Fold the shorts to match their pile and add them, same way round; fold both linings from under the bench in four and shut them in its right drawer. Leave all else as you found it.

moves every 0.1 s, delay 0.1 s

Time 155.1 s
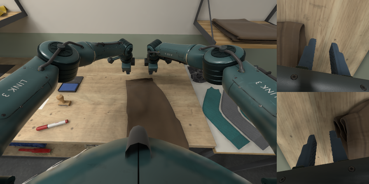C548 R519614397500593537501537407026e554544313 L481613397500593538500462593026e446541314 E500549

R500500500
hold
L501500500
hold
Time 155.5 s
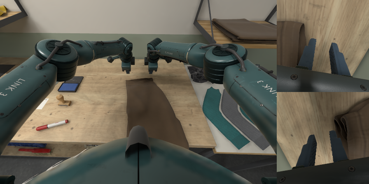C548 R519613397500593537501537407026e554544313 L481613397500593538500462593026e446541313 E500549

R505501491499500500540 L500501491499500500540
R514503474496500500540 L498502475496500500540
R521503462494500500540 L497502463494500500540
R523503458494500500540 L497503458494500500540
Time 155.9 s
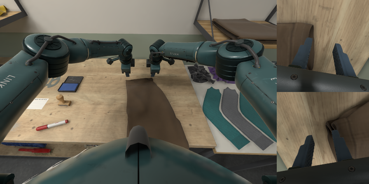C548 R524614388500594533501533406043e566539313 L481614388500594533500467594048e438536314 E500549

R522503458493500500540 L497504457493500500540e478481498
R523503458493500500538 L497503458493500500532
R522503458493500500500 L497503459493499501500
R523503458493500500500e529489489 L497503458493499501500
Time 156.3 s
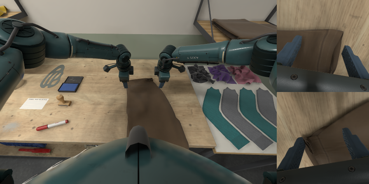C548 R533616369499597524501524403079e583534309 L480616369500597524499476597084e429529312 E500549

R523503458492500499500 L497503458493500500500
R522503458493500500500 L497503459493500500500
R522503459493500500500 L497503459493500500500e488491496
R523503459493500500500 L498503458493500500500e489491496
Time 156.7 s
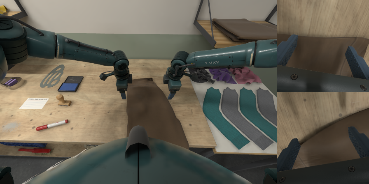C548 R543617351500599515501515401090e595530302 L479617351500599514499486599089e423525311 E500549

R522502459493500500500 L498503459493500500500e492493497
R522503458493500499500 L497503459493500500500
R522503458493500499500 L498503459493500500500
R521503459493500500500e526506477 L498503458493500500500
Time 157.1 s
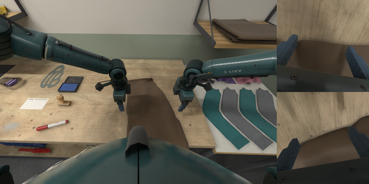C548 R552618333500600505501505400090e607529294 L478618333500600505499495600089e419523309 E500549

R517502468494500500500e523510479 L498502468495500500500
R508501485 L499501485
hold
R500501501
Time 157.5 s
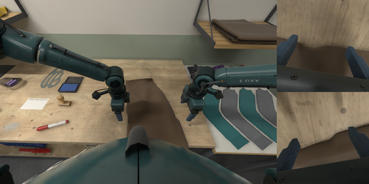C548 R556619325500600501501501400090e613532288 L477619325500600501499499600089e417523309 E500549

R500500500 L500500500
R501499499500500500460 L502499502500496500460
R502498499500500500460 L505498506500489500460
R504497500500500500460 L508498509500484500460
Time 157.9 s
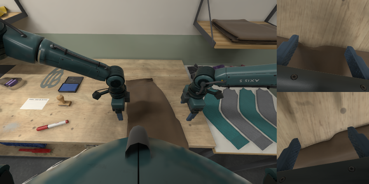C548 R557619325500600500501500400079e613532288 L478619326500600500491500600077e418523309 E500549

R504496500500500500467 L509498510500483500500
R504496499 L509498510500482500500e510498502
R504496499 L508498510500482500500
R503496499 L508498510500483500500
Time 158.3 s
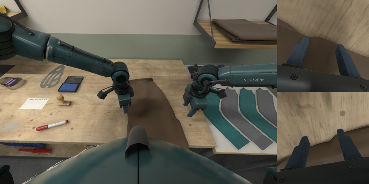C548 R559617324500600500501500400046e615531286 L482617330500600500465500594046e422523310 E500549

R503496500 L508498510500483500500
R504497500 L508498510501482500500
R504497499 L508498510501482500500
R504496499 L508498509500482500500
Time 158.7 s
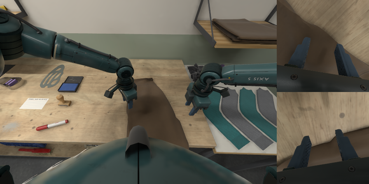C548 R560615324500600500501500400046e616531284 L486616334500600500442500581046e426523311 E500549

R503496499 L508498509500483500500e511499502
R503496499 L508498510500483500500e513498502
R504497499 L509498510500483500500
R504497500 L508498510501482500500
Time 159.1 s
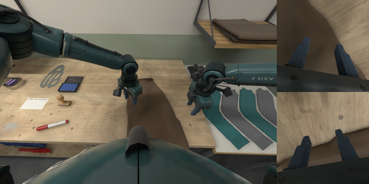C548 R561614324500600500501500400046e617530283 L489616338500600500424500566046e429523312 E500549

R504496500 L508498510501482500500
R504496499 L508498510500482500500
R504496499 L508498509500483500500
R503496499 L508498510501483500500
